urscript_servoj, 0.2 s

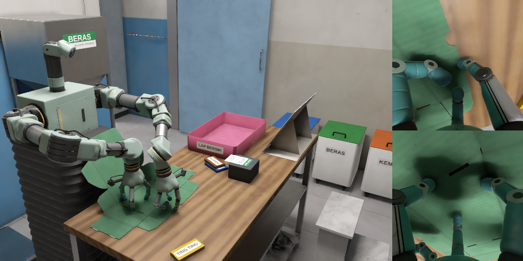R joints 95 18 -112 105 -113 80 122, 444 -45 867, -1 2 -100, -50 86 2, 80, tips 0 -48 146, 42 24 147, -41 24 147. L joints 94 0 -117 65 -107 76 56, 604 -12 867, 19 4 -98, 96 21 19, 14, tips 0 8 150, 16 -10 109, -16 -9 108. Torso joints 361. Base. Camera 1233 -961 1664, -45 81 -38, 88 48 1
servoj([1.6552, 0.3183, -1.9566, 1.8267, -1.9751, 1.4038, 2.1356]) # right
rq_move(112) # right
set_thumb([0.000, -0.048, 0.146]) # right
set_index([0.042, 0.024, 0.147]) # right
set_middle([-0.041, 0.024, 0.147]) # right
servoj([1.6392, 0.0085, -2.0387, 1.1336, -1.8701, 1.3298, 0.9724]) # left
rq_move(230) # left
set_thumb([0.000, 0.008, 0.150]) # left
set_index([0.016, -0.010, 0.109]) # left
set_middle([-0.016, -0.009, 0.108]) # left
set_torso([0.361])
set_base([0.000, 0.000, 0.0000])

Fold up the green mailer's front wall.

servoj([1.6213, 0.3078, -1.9849, 1.8157, -2.0139, 1.3831, 2.1576]) # right
rq_move(105) # right
set_thumb([0.000, -0.047, 0.147]) # right
set_index([0.041, 0.028, 0.149]) # right
set_middle([-0.044, 0.025, 0.148]) # right
servoj([1.6344, 0.0120, -2.0418, 1.1464, -1.8642, 1.3371, 0.9761]) # left
rq_move(254) # left
set_thumb([0.000, 0.000, 0.147]) # left
set_middle([-0.016, -0.010, 0.108]) # left
set_torso([0.360])
